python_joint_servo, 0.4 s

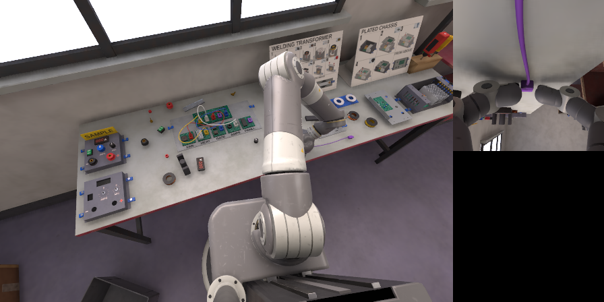R joints 5 72 -47 100 -81 -108 -64, 417 -162 11, -16 68 -71, -98 -20 2, 14, tips 0 -20 158, 30 122 160, 0 17 160, -30 125 157. Torso joints 800. Base. Camera 6 148 852, 49 -7 -87, -13 -99 0
arm.servo_j([0.087, 1.264, -0.813, 1.749, -1.406, -1.889, -1.120])
arm.gripper.move(0.014)
arm.move_thumb(0.000, -0.020, 0.158)
arm.move_index(0.030, 0.122, 0.160)
arm.move_middle(0.000, 0.017, 0.160)
arm.move_ring(-0.030, 0.125, 0.157)
torso.move(0.800)
base.move(0.000, 0.000, 0.000)

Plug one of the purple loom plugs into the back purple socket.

arm.servo_j([0.090, 1.266, -0.812, 1.744, -1.406, -1.889, -1.118])
arm.gripper.move(0.005)
arm.move_thumb(0.000, -0.016, 0.156)
arm.move_index(0.030, 0.123, 0.158)
arm.move_middle(0.000, 0.011, 0.157)
arm.move_ring(-0.030, 0.123, 0.158)
